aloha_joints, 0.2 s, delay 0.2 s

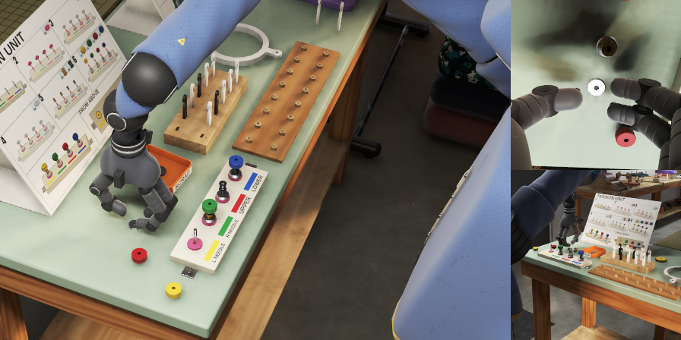R joints 123 -8 -119 94 -54 30 0, 667 257 885, 0 0 -100, -97 -23 0, 27, tips 0 -26 158, 15 24 160, -15 24 160. Torso joints 544. Base. Camera -86 1071 2071, 37 -62 -69, -82 -56 6
[2.142, -0.141, -2.078, 1.643, -0.942, 0.523, 0.001, 0.18, 0.000, -0.026, 0.158, 0.015, 0.024, 0.160, -0.015, 0.024, 0.160, 0.544, 0.000, 0.000, 0.000]

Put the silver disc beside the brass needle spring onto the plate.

[2.114, -0.145, -2.089, 1.646, -0.934, 0.492, 0.005, 0.18, 0.000, -0.026, 0.158, 0.015, 0.024, 0.160, -0.015, 0.024, 0.160, 0.544, 0.000, 0.000, 0.000]
